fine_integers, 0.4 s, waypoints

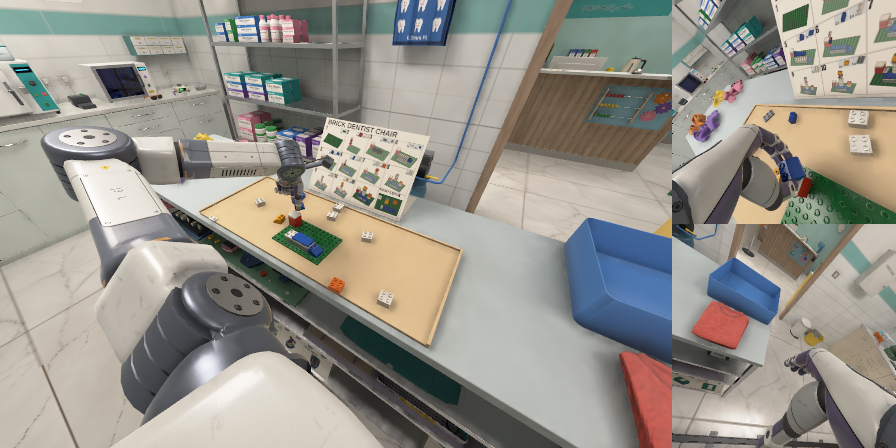R 351 -486 307, 0 0 -100, 100 0 0, 96, tips 15 -12 123, 21 106 124, 4 106 125, -13 107 122, -28 104 102. L 392 635 100, 1 0 -100, -38 -93 -1, 26, tips 15 -26 124, 24 -66 126, 6 -67 125, -10 -43 56, -22 -42 51. Base. Head 52 39. Camera 103 67 518, 48 61 -63, 78 -62 0
35091,-48595,30743,-22205,-22221,-28,9600,1492,-1203,12306,2112,10565,12424,394,10633,12532,-1256,10668,12163,-2814,10436,10223,39220,63466,9984,-30763,6051,-181,2561,1506,-2598,12402,2405,-6640,12566,573,-6678,12532,-979,-4342,5569,-2197,-4207,5093,0,0,0,9013,6817

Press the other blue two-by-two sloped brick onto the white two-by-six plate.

35089,-48576,30753,-22202,-22222,-16,9600,1492,-1200,12307,2112,10562,12425,393,10631,12533,-1256,10666,12164,-2814,10434,10224,35180,60197,9071,-28598,13202,-412,1138,1813,-5402,11405,2182,-5032,12045,525,-5288,12007,-989,-4365,5552,-2163,-4206,5094,2,4,-5,9010,6817
